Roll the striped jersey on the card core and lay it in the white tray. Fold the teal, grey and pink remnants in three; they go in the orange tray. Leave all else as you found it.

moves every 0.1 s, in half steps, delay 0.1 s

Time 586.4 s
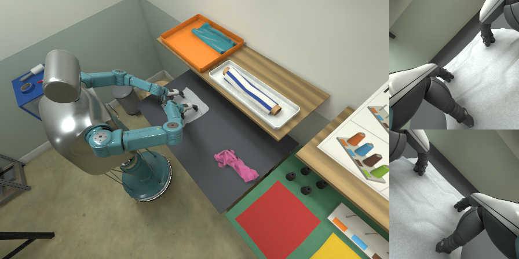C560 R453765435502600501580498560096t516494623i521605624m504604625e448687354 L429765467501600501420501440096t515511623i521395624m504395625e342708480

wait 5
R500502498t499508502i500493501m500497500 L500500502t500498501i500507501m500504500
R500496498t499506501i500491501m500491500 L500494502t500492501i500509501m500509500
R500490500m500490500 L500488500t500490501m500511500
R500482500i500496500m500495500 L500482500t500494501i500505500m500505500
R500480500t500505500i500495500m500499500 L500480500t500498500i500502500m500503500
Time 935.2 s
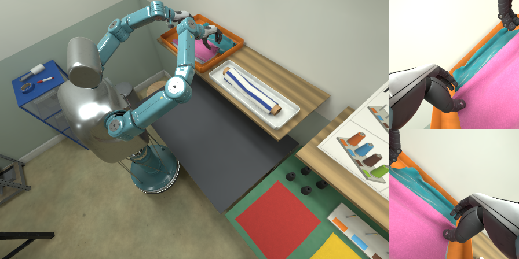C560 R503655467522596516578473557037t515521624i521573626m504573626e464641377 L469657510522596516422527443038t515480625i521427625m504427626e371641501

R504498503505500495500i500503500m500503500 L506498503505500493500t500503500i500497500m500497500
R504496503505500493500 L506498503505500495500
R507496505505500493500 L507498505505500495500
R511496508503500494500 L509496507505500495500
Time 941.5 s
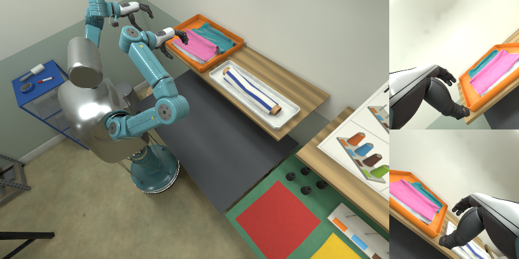C560 R463625424532592524573460555069t515505624i521589626m504590626e462626343 L418625484532591525427541446070t515496625i521411625m504411626e342625508

done
